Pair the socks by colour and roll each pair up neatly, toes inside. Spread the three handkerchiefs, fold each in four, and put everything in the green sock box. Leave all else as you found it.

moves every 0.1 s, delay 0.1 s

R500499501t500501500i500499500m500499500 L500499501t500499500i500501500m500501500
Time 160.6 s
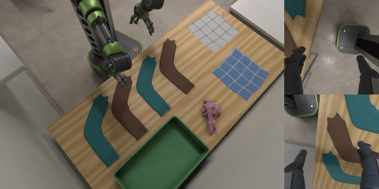C571 R465711347500600500587500450126t500425646i512574647m488574647e441632412 L502718438500600500413500550126t500575645i512426647m488426647e491632506

R501500501499501499500t500509500i500491500m500491500 L499500501t500491500i500509500m500509500
R502501501498503499500t500512500i500488500m500488500 L497500502500499500500t500488500i500512500m500512500
R504502501496506497500t500511499i500489499m500489499 L495501502499498499500t500489500i500511500m500511500
R507504501494509496500t500510499i500490499m500490499 L492501503499497499500t500489500i500511500m500511500
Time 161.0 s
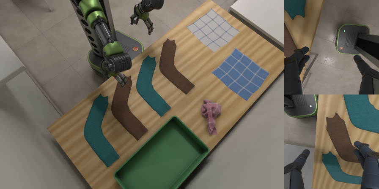C571 R466711347501600498585498447108t500437646i512562647m488562647e441632412 L501718438500600500413500549109t500564646i512438647m488438647e491632506

R509505502493512495500t500511500i500489500m500489500 L491502503499497499500t500489500i500511500m500511500
R509505502493513495500t500512500i500488500m500488500 L490502503500497499500t500489500i500511500m500511500
R509504502493514494500t500512500i500488500m500488500 L490502503500496499500t500489500i500511500m500511500
R509504501494514494500t500512500i500488500m500488500 L490502503499496499500t500489500i500511500m500511500
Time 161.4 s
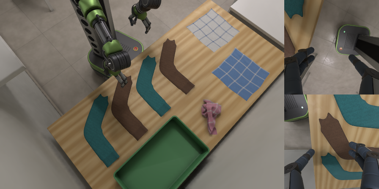C571 R469713347505599491578490438084t500449645i512550647m488550647e440633414 L499719438501600500411501547086t500552646i512449647m488449647e490633508

R509504502494514494500t500512500i500488500m500488500 L490502504499496500500t500489500i500511500m500511500
R509504502495514494500t500512500i500488500m500488500 L490502504499497500500t500489500i500511500m500511500
R509503503495515494500t500512500i500488500m500488500 L490501504499496500500t500489500i500512500m500512500
R508502503495515495500t500503500i500497500m500497500 L490501504i500507500m500507500
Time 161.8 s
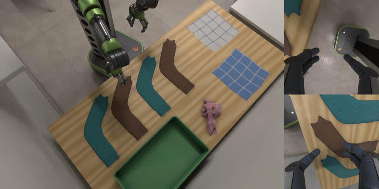C571 R473715347510598482563480425052t500465646i512534647m488534647e438634417 L495720439502600499409502542056t500537646i512464647m488464647e489634511

R507502504496516495500t500512497i500491498m500491498 L490501504500496500500t500492498i500506499m500506499
R507502504496515495500t500502500i500498500m500498500 L490501504500496499500t500496500i500504500m500504500
R507501504497516494500t500511498i500491499m500491499 L490501504500496499500t500493499i500506499m500506499
R507501504497516494500t500498501i500501501m500501501 L489501504499496500500t500485496i500512497m500512497
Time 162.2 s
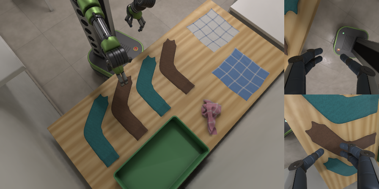C571 R475716348512596475547473416039t500472645i512528646m488528646e437634420 L492720440503600499407503538041t500529645i512471647m488471647e487634513

R506500506498516495500t500507499i500494499m500494499 L489501504499496500500t500496499i500503499m500503499
R506501506498516495500t500496502i500502501m500502501 L490501505499496500500t500504501i500498501m500498501
R506500507499517495500t500497501 L490501505500496500500
R506500507499517495500 L490501505500496500500
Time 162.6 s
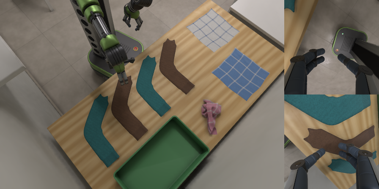C571 R477716349512595471531469410035t500474645i512526646m488526646e436635422 L489721441503600499406503534035t500526644i512474646m488474646e487635515

R505500508500517495500i500501500m500501500 L490501504500496500500
R505500508500517495500 L490501505500496500500
R505500508501517495500 L490501505499496500500
R505499509501518495500 L490501505499496500500
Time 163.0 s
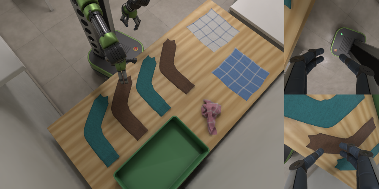C571 R480716351511594468507467406040t500471646i512528647m488528647e434635425 L485721442503600499404503529039t500528645i512473647m488473647e485635518

R505499510502518495500 L490500505500496500500
R504499510503518495500 L490500506500496501500
R504499510503517495500 L490500506500496501500
R504499511504517496500 L490500506500496501500
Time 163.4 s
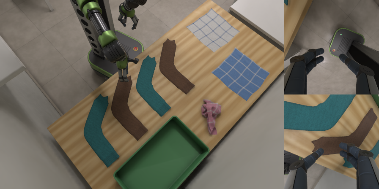C571 R481716354510594469488470405040t500471646i512528647m488528647e433636427 L482721444503600499403503525039t500528645i512473647m488473647e485635520

R504499512504517496500 L490500505500496500500
R504498513505518496500 L490500506500496500500
R504498513505518495500 L490500506500496501500
R505497513505518495500 L490500506500496501500
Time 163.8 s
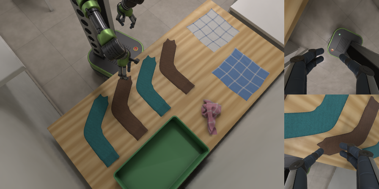C571 R483716358508596472467476409040t500471646i512528647m488528647e431636430 L479722445503600499402503520039t500528645i512473647m488473647e484636522

R505497514506517495500 L491500506500496501500
R505497515507517496500 L491499506500496501500
R505497515508517496500 L490499507500496501500
R505497516508517496500 L490499506500496501500
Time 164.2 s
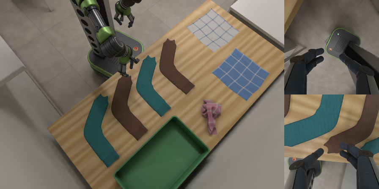C571 R485715363507597478446486417040t500471646i512528647m488528647e429636433 L475722447501600500401501515039t500528645i512473647m488473647e484636526

R506497516508517496500 L490500507500496501500
R506496517509517496500 L490499506500496501500
R505496515508515496500 L491499506500496501500
R504496512507512497500 L493499505
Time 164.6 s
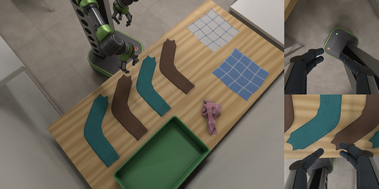C571 R487715367508599486431495427040t500471646i512528647m488528647e428636435 L472722449500600500401500511039t500528645i512473647m488473647e483636528

R502497508504508498500 L496500504500498500500
hold
hold
hold
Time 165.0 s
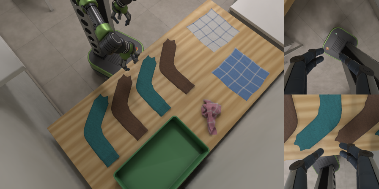C571 R488714370509599490425500434040t500471646i512528647m488528647e427636436 L471722450500600500400500508039t500528645i512473647m488473647e483636529

L499499501
hold
R499499502
hold
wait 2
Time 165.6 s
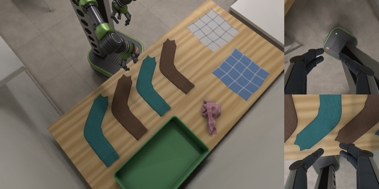C571 R487714370509599490425500434040t500471646i512528647m488528647e427636437 L471721450500600500400500508039t500528645i512473647m488473647e483636530

hold
B501496500
B504489500
B507480500
B509473500
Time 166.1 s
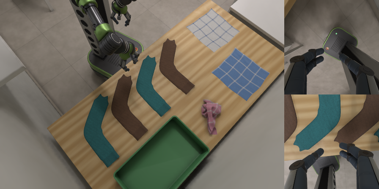C571 R487713368509599489425500434040t500471646i512528647m488528647e427636435 L470721448500600499400500508039t500528645i512473647m488473647e483636528

B511466500
B513459500
B515453501
B517448501
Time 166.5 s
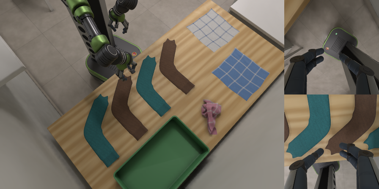C571 R483714350509599489425500434040t500471646i512528647m488528647e423636416 L466721429500600500400500508039t500528645i512473647m488473647e479636509

B519444501
B520440500
B520437500
B521434500
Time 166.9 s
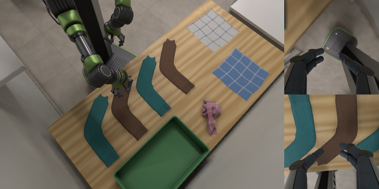C571 R478714324509599489425500434040t500471646i512528647m488528647e418636390 L461721404500600500400500508039t500528645i512473647m488473647e473636484

L499500500 B522433501
B522433501
B521434500
B521435500
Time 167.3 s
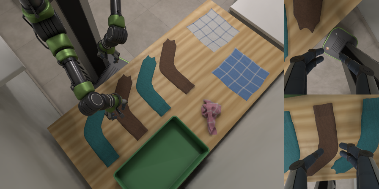C571 R473714299509599490425500434040t500471646i512528647m488528647e413636369 L456721379500600500400500508039t500528645i512473647m488473647e469636462

B521438501
B520441501
B518446500
B516450500
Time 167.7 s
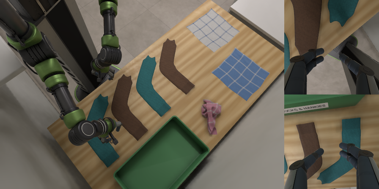C571 R467714270509599490425500434040t500471646i512528647m488528647e407636336 L450722349500600500400500508039t500528645i512473647m488473647e462636429

B514456500
B512462500
B510469500
B508476501
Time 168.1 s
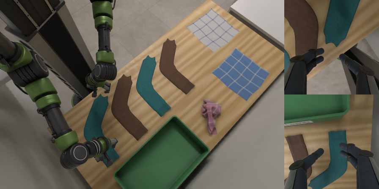C571 R464714254509599490425500434040t500471646i512528647m488528647e404636323 L447722334500600500400500508039t500528645i512473647m488473647e459636416

B505484501
B503492500
hold
hold
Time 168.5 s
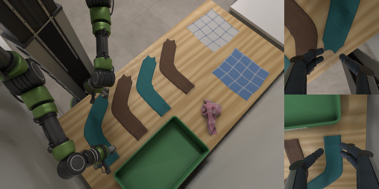C571 R463714248509599490425500433040t500471646i512528647m488528647e402636315 L446722328500600500400500508039t500528645i512473647m488473647e457636408

hold
hold
hold
R499504499501500501500 L499503498
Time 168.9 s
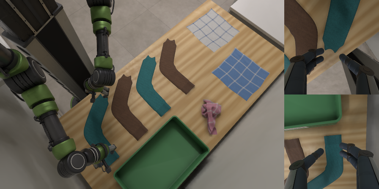C571 R463714249509599489425500433040t500471646i512528647m488528647e402636315 L446721329500600500400500508039t500528645i512473647m488473647e458636408

R499509499502500502500 L499506498500501500500
R499515498503500503500 L498510497500503500500
R499520497504500504500 L498513496500504500500
R499525497505499504500 L498516495500504500500
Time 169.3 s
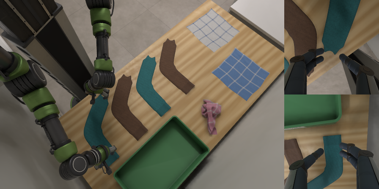C571 R463718248506600493425500433040t500471646i512528647m488528647e404636311 L445724327500600500401500510039t500528645i512473647m488473647e458636405

R499527497505499505500 L498518495500504500500
R500529498505499504500 L498519496500503500500
R500528499504500504500 L498520498500503500500
R500527500 L499519500
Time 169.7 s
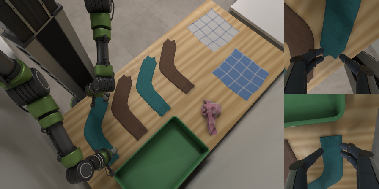C571 R463728247501600499426500433040t500471646i512528647m488528647e409635303 L445731325500600500401500514039t500528645i512473647m488473647e458636399

R499525501 L500517501
R499521501 L500514502
R499516502500500500500 L500511502
R500509501 L499507501
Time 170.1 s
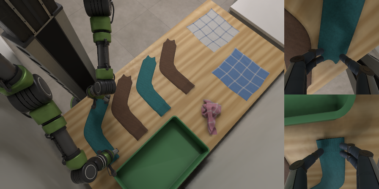C571 R462736247500600500426500433040t500471646i512528647m488528647e412634298 L445737325500600500401500515039t500528645i512473647m488473647e458635396

hold
hold
hold
hold
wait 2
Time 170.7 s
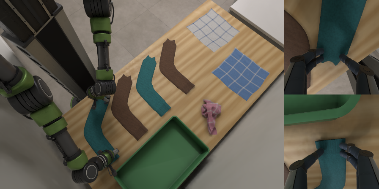C571 R462737247500600500426500433040t500471646i512528647m488528647e413634297 L445737325500600500401500515039t500528645i512473647m488473647e458635395

L500499503
hold
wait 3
R499500501 L499501501
R499501501 L499502501
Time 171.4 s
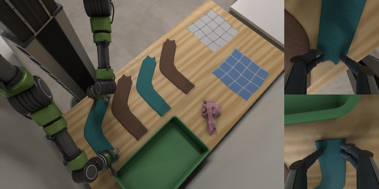C571 R462737247500600500426500433040t500471646i512528647m488528647e413634297 L445737326500600500401500515039t500528645i512473647m488473647e458635396

R499502501 L499503501
R500503501 L500503501
R500503501
R500503501 L500502501
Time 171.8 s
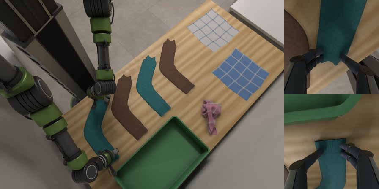C571 R462738247500600500426500433040t500471646i512528647m488528647e413634297 L445738326500600500401500515039t500528645i512473647m488473647e458635395

L500503501
R500502502 L500503501
L500503501
hold
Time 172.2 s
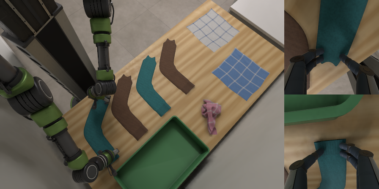C571 R462739247500600500426500433039t500471646i512528646m488528646e413634296 L445739326500600500401500515039t500528645i512473646m488473646e458635394

hold
R499502501 Lt500501500m500499500
Lt500501501i500499501
Rt500499500
Ri500501501 Lt500501501i500498501
Lm500499501
Rm500501501
Lm500499501
Rt500505500i500496500m500496500 L500502501t500495500i500504500m500505500
Ri500495500m500495500 Li500505500
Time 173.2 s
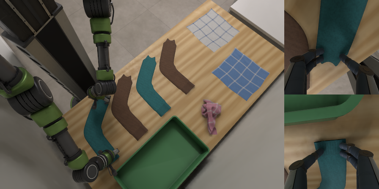C571 R462739247500600499426500433038t500472645i512527646m488527646e413634296 L445739326500600500401500515038t500528646i512473647m488473647e458635394

Lt500495500m500505500
R499501502t500505500i500495500m500495500 Lt500495500i500505500m500505500
Ri500496500m500496500 L500501502t500495500i500505500m500505500
Rt500504500i500496500m500496500 Lt500495500m500505500
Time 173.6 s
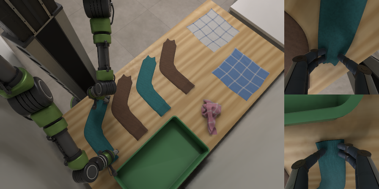C571 R462739246500600500426500433027t500478645i512522646m488522646e413634296 L445739325500600500401500515026t500522645i512479646m488479647e458635394

Rt500504500i500496500m500496500 L500502502t500495500i500504500m500505500
R499502502t500504500i500496500m500496500 Lt500495500i500504500m500505500
Rt500504500i500496500m500496500 Lt500495500i500504500m500505500
Rt500504500m500496500 Lt500495500i500504500m500505500
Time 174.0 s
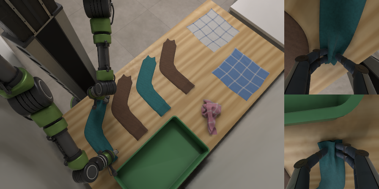C571 R462739246500600500426500433018t500482645i512517646m488518646e413634296 L445739325500600500401500515015t500516645i512483646m488485647e458635394

R499501502t500504501i500497501m500496501 Lt500496500i500504500m500505500
Rt500504501i500497501m500496501 Lt500496500i500504500m500505500
R499502502t500505500i500496500m500496500 Lt500496500i500504500m500505500
Rt500506500i500495500m500495500 Lt500496500i500504500m500505500
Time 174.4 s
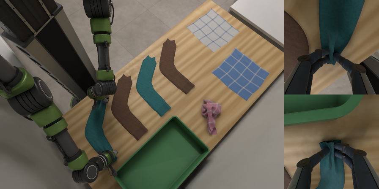C571 R462739246500600500426500433010t500487646i512514647m488513647e413634296 L445739325500600500401500515005t500511645i512488646m488490646e458635394

R499502502t500506500i500495500m500495500 Lt500496500i500504500m500505500
Rt500505500i500496500m500495500 Lt500496500i500504500m500505500
Rt500506500i500495500m500495500 Lt500496500i500504500m500505500
Rt500506500i500495500m500495500 Lt500499500i500505500m500506500
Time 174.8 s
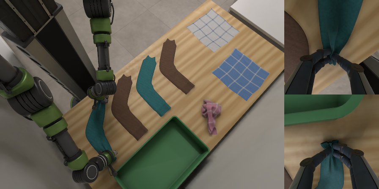C571 R463739246500600500426500433001t500492646i512510647m488509647e413634296 L445739325500600500401500515000t500508645i512491646m488494647e458635394

Rt500501500i500495500m500494500 L499503502t500501500i500505500m500501500
R499502502t500500499i500493499m500498499 L499503502i500506500m500501499
Ri500493499 L499502502i500506499
Ri500493499 Lt500499499i500502499m500502499
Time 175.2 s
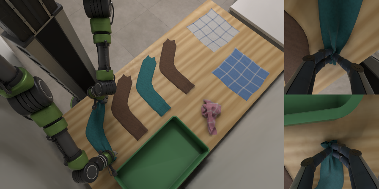C571 R463739246500600500426500433000t500491647i512507647m488509647e413634296 L445739325500600500401500515000t500510646i512495647m488494647e458635394

Rt500508497i500495498m500494498 Lt500489495i500507496m500509496
Rt500517492i500489494m500487495 Lt500481490i500514492m500516492
R499501503t500525486i500482490m500481491 Lt500475485i500519489m500520489
Rt500527484i500480489m500479489 L500502502t500476486i500519490
R499501502 Lm500519490
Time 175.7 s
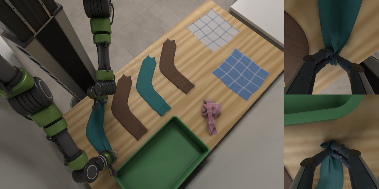C571 R463739246500600500426500433000t500493645i512505647m488507647e413634296 L445739325500600500401500515000t500508644i512496646m488496646e458635394

R499502502t500525485
L499502502
Rm500480490
hold
hold
L500503502
hold
L500502502
R499502502
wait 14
R498497502 L499498502
R498492502499500499500 L499492502499500499500
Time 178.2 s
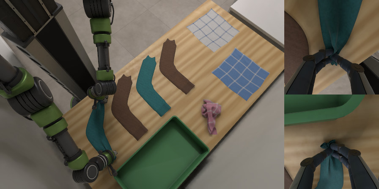C571 R463739246500600500426500433000t500493645i512505646m488507647e413634296 L445739325500600500401500515000t500508644i512496646m488496646e458635394

R498483503498500498500 L499483502498501498500
R499476503497500497500 L500476503497501497500
R499471504497500497500 L500471503496500497500
R499469503496500497500 L500470503496500496500
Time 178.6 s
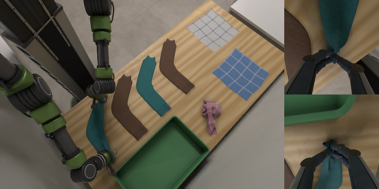C571 R462733247502600498426500433000t500493645i512505646m488507647e409635303 L445733326502600498401502516000t500508644i512496646m488496646e458636401

R500469503496500497500 L500469502496500496500
R500469503496500497500 L500470502497500496500
R501470504497500496500 L501470502497500497500
R502471505497500496500 L501471503496500497500
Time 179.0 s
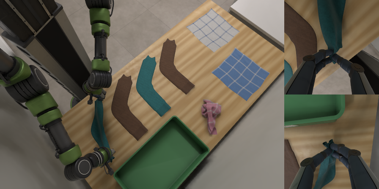C571 R462723248506600493426500433000t500493645i512505646m488507647e405636310 L445723326507600493401508515000t500508644i512496646m488496646e457636409

R503472507496500496500 L503471505496500496500
R505472509496500496500 L505473508496500496500
R508472511496500496500 L508473511496500496500
R511473512496500496500 L511474512496500496500
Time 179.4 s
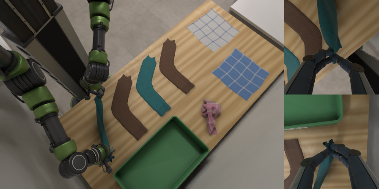C571 R464713250511599489426500433000t500493645i512505646m488507647e401636316 L446713327510599489402512515000t500508644i512496646m488496646e457636416

R513475514496500496500 L513475514496500496500
R513477514496500496500 L513478514496500496500
R511482512 L511482512497500497500
R509486509498500498500 L508486510498500497500
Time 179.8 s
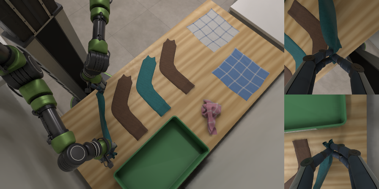C571 R468705254515598484426500433000t500493645i512505646m488507647e398636321 L451705332515598484402517514000t500508644i512496646m488496646e457635424

R505491506 L505492507
R502496504499500499500 L502496503
hold
hold
